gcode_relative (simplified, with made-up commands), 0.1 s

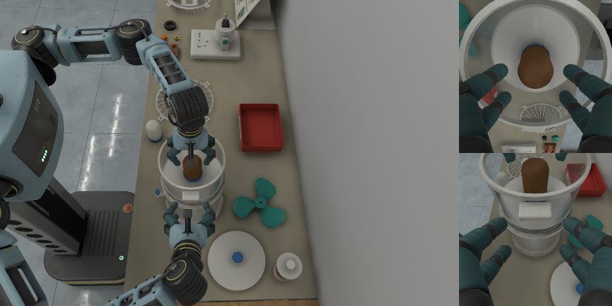R 489 -181 303, 0 82 -58, 100 0 0, 59, tips 19 -38 131, 19 38 131, -19 37 131, -19 -37 131. L 489 -33 327, 0 0 -100, -100 -4 0, 59, tips 19 38 131, 19 -38 131, -19 -38 131, -19 38 131. Base. Camera 526 -454 1100, 7 49 -87, 100 -3 7

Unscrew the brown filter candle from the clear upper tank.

T1 G91 G1 X0.1 Y6.0 Z-4.5 A0.0 B0.0 C0.0 S59.9
T2 G91 G1 X0.1 Y0.2 Z-11.0 A-0.2 B-0.2 C0.0 S59.4
